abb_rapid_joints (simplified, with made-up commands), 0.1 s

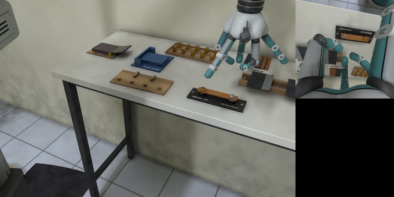R joints 70 58 70 0 52 -91, 281 -626 988, 0 0 -100, 93 35 0, 24, tips 0 -20 133, 110 -36 132, 12 16 133, -12 16 133, -112 -36 129. Torso joints 834. Base. Camera -370 -436 1329, 82 7 -57, 7 -100 -2
MoveAbsJ [70.4,57.7,70.0,-0.3,52.3,-91.1], v10, fine, tool0;
g_MoveTo 24.1;
Set_thumb [0.0,-20.2,132.8];
Set_index [109.8,-35.5,132.0];
Set_middle [11.7,16.3,133.1];
Set_ring [-11.8,16.0,133.0];
Set_little [-112.5,-36.4,129.4];
Set_torso [834.4];
Set_base [0.0,0.0,0.0];

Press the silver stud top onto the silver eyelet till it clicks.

Stop;
